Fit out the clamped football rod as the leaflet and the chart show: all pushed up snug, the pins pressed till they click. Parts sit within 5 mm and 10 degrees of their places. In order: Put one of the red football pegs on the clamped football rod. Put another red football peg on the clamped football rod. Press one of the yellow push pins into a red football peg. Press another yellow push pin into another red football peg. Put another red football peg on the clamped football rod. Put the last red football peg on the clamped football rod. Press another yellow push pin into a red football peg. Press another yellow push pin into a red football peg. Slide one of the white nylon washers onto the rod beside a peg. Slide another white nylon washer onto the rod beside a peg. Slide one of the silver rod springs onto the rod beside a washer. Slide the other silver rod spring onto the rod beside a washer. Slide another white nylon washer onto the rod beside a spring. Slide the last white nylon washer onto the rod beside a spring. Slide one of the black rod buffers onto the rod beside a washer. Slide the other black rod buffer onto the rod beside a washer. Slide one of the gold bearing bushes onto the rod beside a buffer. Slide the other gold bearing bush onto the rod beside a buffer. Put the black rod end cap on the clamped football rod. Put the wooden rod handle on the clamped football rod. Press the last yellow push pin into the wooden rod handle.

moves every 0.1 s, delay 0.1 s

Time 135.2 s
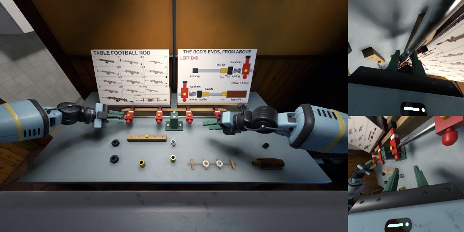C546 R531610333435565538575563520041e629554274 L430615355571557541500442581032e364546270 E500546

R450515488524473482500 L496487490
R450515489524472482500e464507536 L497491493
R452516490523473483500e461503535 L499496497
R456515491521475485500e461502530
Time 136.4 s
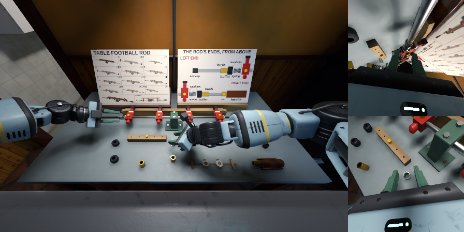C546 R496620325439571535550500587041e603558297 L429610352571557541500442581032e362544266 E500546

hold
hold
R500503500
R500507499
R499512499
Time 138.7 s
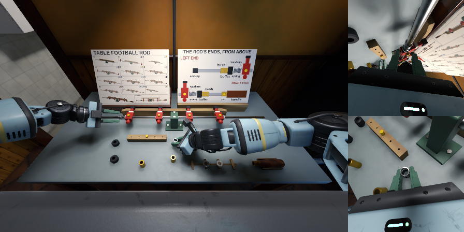C546 R502627326438570536557508582020e610563291 L429610352571557541500442581032e362543266 E500546

R549488510485518512500e538487470
R551490510484518512500e536482469
R551490510484518512500e532481469
R552491510484519512500e528482469
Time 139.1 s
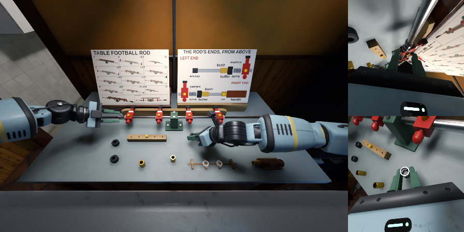C546 R523623330437568537572536559020e626557278 L429610352571557541500441581032e362544266 E500546

R552491511484519512500
R549491511484517512500
R546493510485516512500e517498471
R547493509485516512500
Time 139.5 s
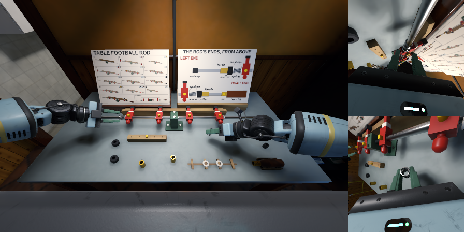C546 R545619335435566538576560526020e635552265 L429610352571557541500441581032e362544266 E500546

R550494509483517512500
R552492510483518513500
R552493510483517513500
R552493510483517513500
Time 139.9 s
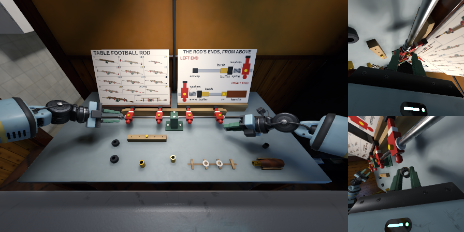C546 R568616339433563540565575490020e640553253 L429610352571557541500441581032e362544266 E500546

R552493511482517513500
R552494511482517513500
R552494510483517513500
R553495510482517513500
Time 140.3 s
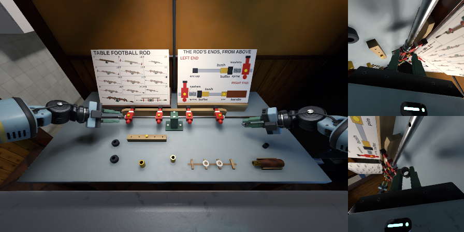C546 R591613344432561540543578454020e641553249 L429610352571557541500442581032e362544266 E500546

R553495511482516513500
R551497511483515513500
R549498510484515512500e494501516
R539498508487512509500
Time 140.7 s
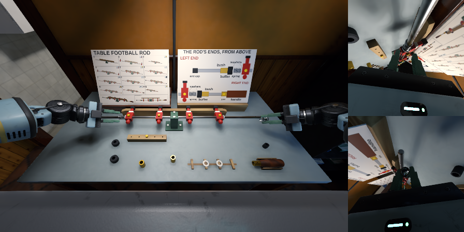C546 R614611348430558541513567427020e639554255 L429610352571557541500442581032e362543266 E500546

R526498505491508506500
R513502502495504503500
R504501501498502501500
hold
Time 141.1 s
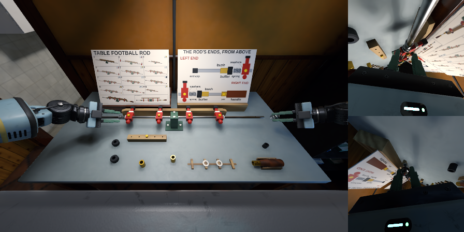C546 R624611351429557542500559419020e638555258 L429610352571557541500442581032e362544267 E500546

R500500500
hold
hold
R500503503
R499506506
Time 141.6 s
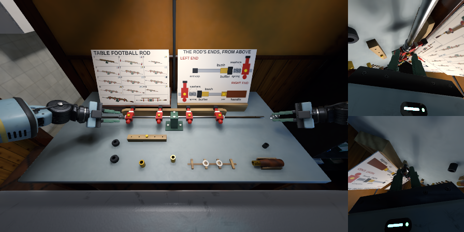C546 R624611351430557542499559419020e638555259 L429610352571557541500442581032e362544267 E500546

R498511509
R497514511
R496512510
R494507506
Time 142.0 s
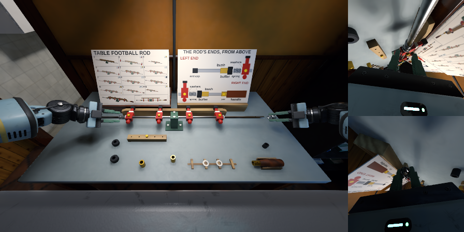C546 R623616355429557542500558419020e634558265 L429610352571557541500442581032e362544266 E500546

R494503503
R494501500
R495500500
R498500500
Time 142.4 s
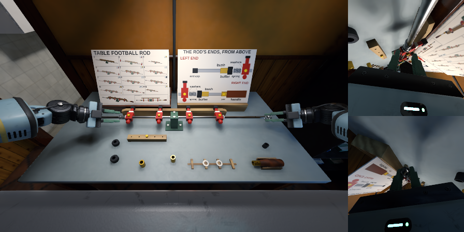C546 R620618356430557542499559419020e634558265 L429610352571557541500441581032e362544267 E500546

R499500500
hold
hold
R492500500
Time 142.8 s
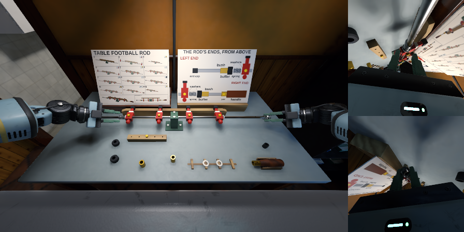C546 R620618356430557542499559419020e634558265 L429610352571557541500442581032e362544267 E500546

R482500500
R469500500
R458500500
R452499500
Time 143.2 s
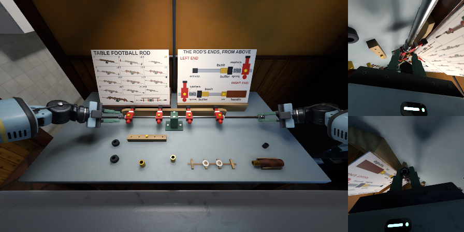C546 R607618356430557542499559419020e636557261 L429610352571557541500441581032e362544267 E500546

R450500500e501494500
R450500500
R450500500
R451500500
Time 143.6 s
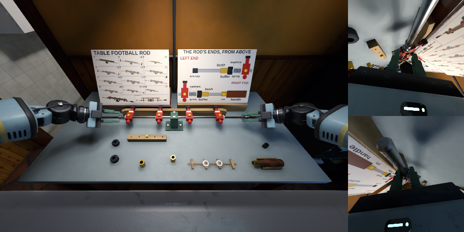C546 R585617356430557542500559419020e636555262 L429610352571557541500442581032e362544266 E500546

R454500500
R463500500
R472499500
R484500500
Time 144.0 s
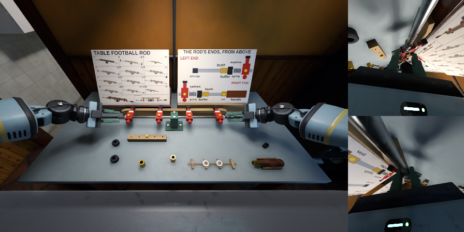C546 R568617356430557542500559419020e634554267 L429610352571557541500442581032e362544266 E500546

R493500500
hold
hold
R500499500
hold
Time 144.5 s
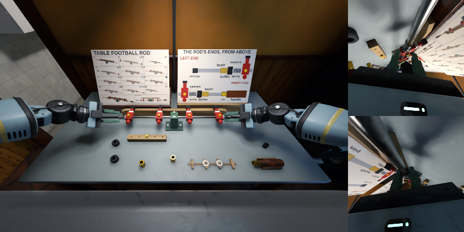C546 R566617356430557542500559419020e633554267 L429610352571557541500442581032e362544266 E500546

R500500500500500500512
hold
hold
hold
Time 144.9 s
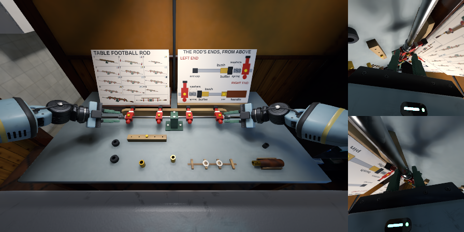C546 R566617356430557542500559419032e633554267 L429610352571557541500442581032e362544266 E500546

R500499499
R501496497
R502492493
R503487487502497498500
R502484483505492495500
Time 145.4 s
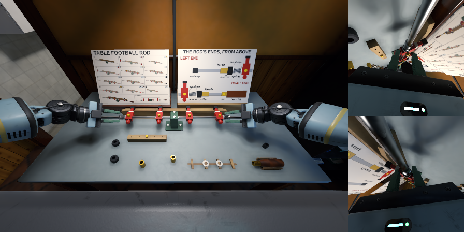C546 R567615353430557542500559419032e635552264 L429610352571557541500442581032e362544266 E500546

R498488480509485490500
R494496480513478485500
R492502480516472483500
R491504479518469483510e499496502
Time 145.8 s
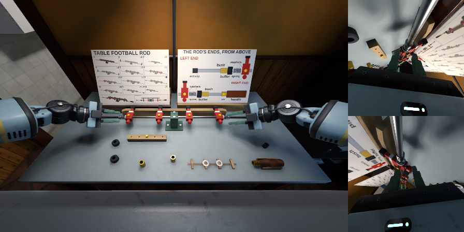C546 R566611345430564533531569434032e637550261 L429610352571557541500442581032e362544267 E500546

R491505479518468485500e499496503
R491505479518467487500
R491506478517466488500
R491504479517465489500
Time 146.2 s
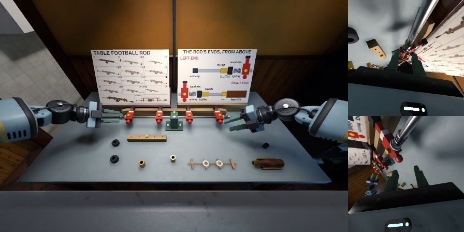C546 R562613335432572517569570481042e636549262 L429610352571557541500442581032e362543266 E500546

R491506479517464491500
R490506479516464494500
R491505479516463496500
R492506479516463497500e496501507
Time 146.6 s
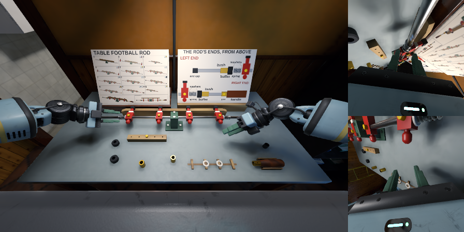C546 R558615326436577500571559538042e635550265 L429610352571557541500442581032e362544266 E500546

R491506479515463499500e495501509
R491505479514463501500e495503509
R492506479514463503500e495505508
R492505480514463505500
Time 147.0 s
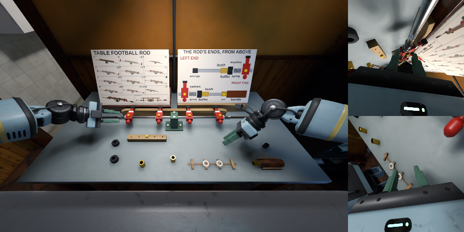C546 R554617316441579483536545582042e633551268 L429610352571557541500442581032e362543266 E500546

R492506480513463507500
R492507479512463509500
R492506480512463511500
R492506480511464512500
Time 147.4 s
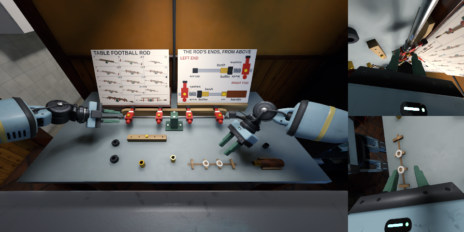C546 R551620307446577466480528594042e630556272 L429610352571557541500442581032e362544266 E500546

R492507480510465514500e492507510
R493506482509468514500
R495504487507476511500
R497504492504485508500
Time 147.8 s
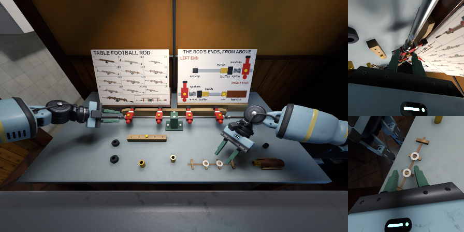C546 R547622299451572451433505574042e628559275 L429610352571557541500442581032e362543266 E500546

R499502496502493504500
hold
R500500500500500500500
hold
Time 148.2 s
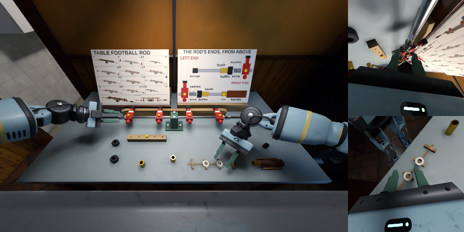C546 R547623298452571448426500567042e627560276 L429610352571557541500442581032e362543266 E500546

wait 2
R500503501
R501507501
R501512501
R501515501
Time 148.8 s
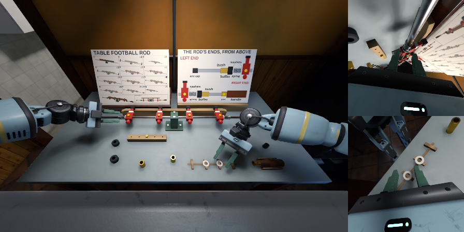C546 R547626298452571448426500567042e626561276 L429610352571557541500442581032e362544266 E500546

R500513501
R500508501
R500504500
hold
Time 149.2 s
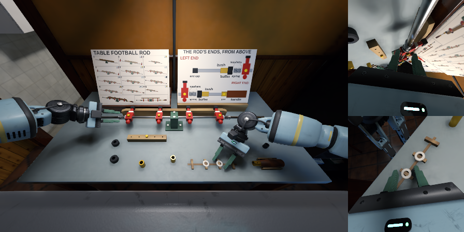C546 R547630298452571448426500567042e626563276 L429610352571557541500442581032e362543266 E500546

hold
R500500500500500500460
R500500500500500500460
R500500500500500500464
hold
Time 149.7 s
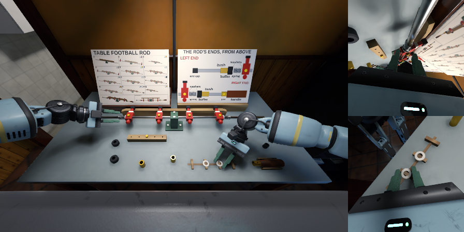C546 R547630298452571448426500567025e626563276 L429610352571557541500442581032e362544266 E500546

hold
hold
R501496501499501499500
R504492502499505497500
R510488507497513493500
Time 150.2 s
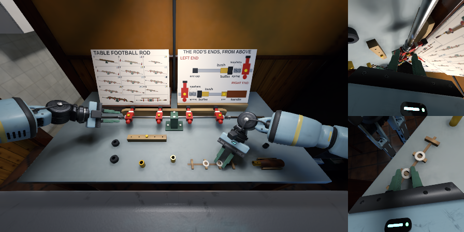C546 R548629299452571448427501569025e626562276 L429610352571557541500442581032e362543266 E500546

R517485512494522490500
R523485516491530487500
R527487519489535486500e514484482
R528488521488537487500e513485482
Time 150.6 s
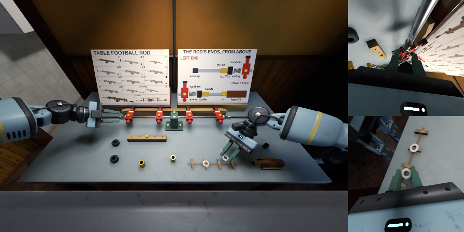C546 R556623304448575459459520589025e632556269 L429610352571557541500442581032e362544266 E500546

R529489521488537489500e512488482
R530491522487537491500e511491482
R531491522487538493500e509492483
R530491522486539495500
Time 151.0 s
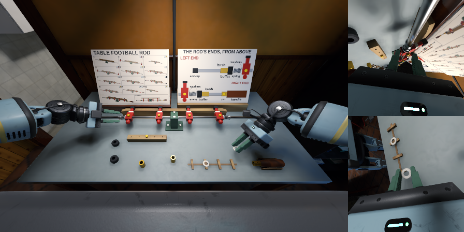C546 R569619314442578476517540590025e637551261 L429609352571557541500442581032e362543266 E500546

R530491522485539496500
R531493522485538498500
R531493522485537501500
R531493522484537503500
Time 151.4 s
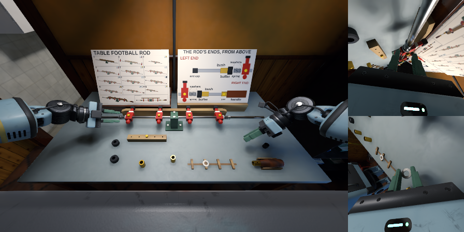C546 R583615324437578494563555554025e640550255 L429610352571557541500442581032e362544266 E500546

R530494522483537505500
R530494522483537507500
R531495522483536508500
R531495522483535510500
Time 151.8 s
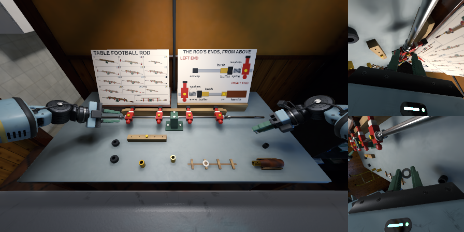C546 R596612334433573512573568497025e640550253 L429610352571557541500442581032e362544266 E500546

R531496522482534512500
R532497521482533514500e498499505
R531497522482533516500
R530498522482531517500
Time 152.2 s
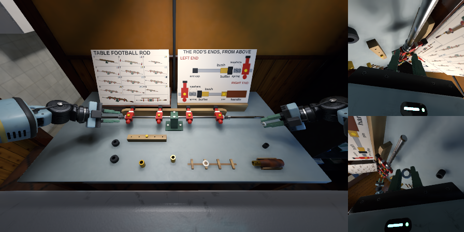C546 R610611344430565529544571445025e640551255 L429610352571557541500441581032e362544267 E500546

R528502519483528517500
R521502515487521513500
R514502509492513509500
R506501504496506504500
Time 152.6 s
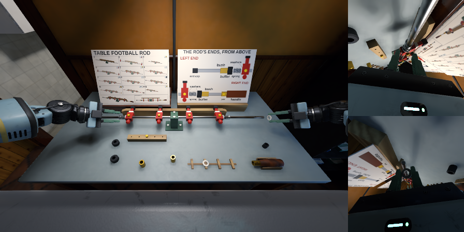C546 R620612351429558541504560420025e638553259 L429610352571557541500442581032e362544267 E500546

R502501501499502501500
hold
hold
hold
